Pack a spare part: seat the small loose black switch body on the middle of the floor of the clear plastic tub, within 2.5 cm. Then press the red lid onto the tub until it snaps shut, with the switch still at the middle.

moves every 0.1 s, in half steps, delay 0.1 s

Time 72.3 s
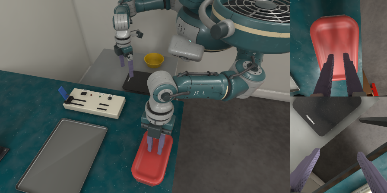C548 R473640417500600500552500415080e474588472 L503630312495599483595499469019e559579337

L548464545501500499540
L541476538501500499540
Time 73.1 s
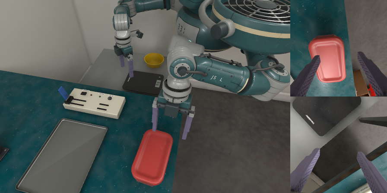C548 R473639417500600500552500415080e474588472 L514621322496599484595499469080e570577333

hold
hold
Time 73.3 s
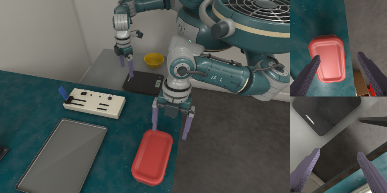C548 R473639417500600500552500415080e474588472 L514621322496599484595499469080e570577333

hold
hold
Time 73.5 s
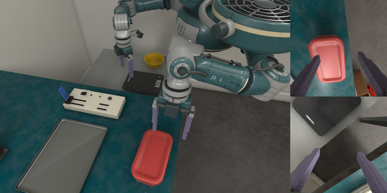C548 R473639417500600500552500415080e474588472 L514621322496599484595499469080e570577333

hold
hold
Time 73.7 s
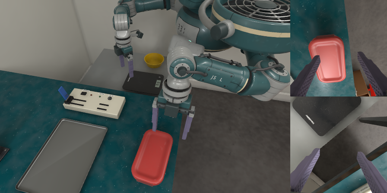C548 R473639417500600500552500415080e474588472 L514621322496599484595499469080e570577333

done
